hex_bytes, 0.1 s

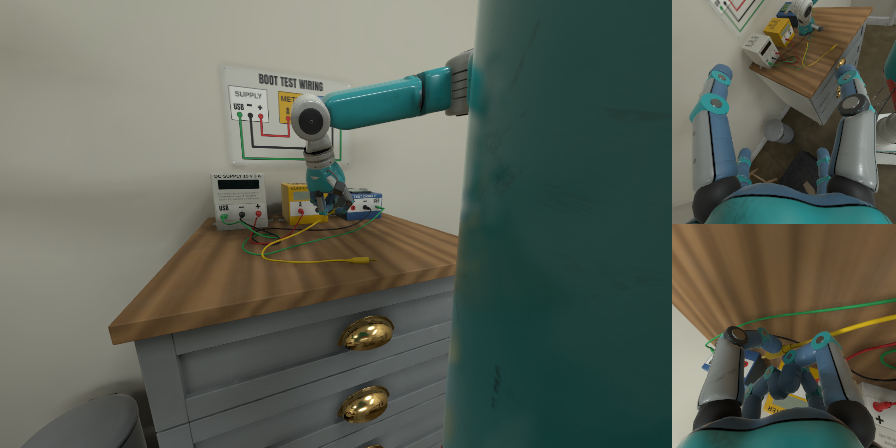R -5 95 522, 19 89 42, -90 -1 43, 6, tips 0 -13 111, 6 0 74, 0 7 110, -6 0 74. L -328 -273 -38, 20 55 81, 97 -23 -8, 126, tips 0 73 123, 73 0 123, 0 -73 123, -73 0 123. Base. Head -58 13. Camera 155, 0 23 97, 100 0 0

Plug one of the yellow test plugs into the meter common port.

78F86184D7607FB6D5FFF800800800800800800800800800800800800800800800800800800000800800800800800800800800800800800800800800800800800
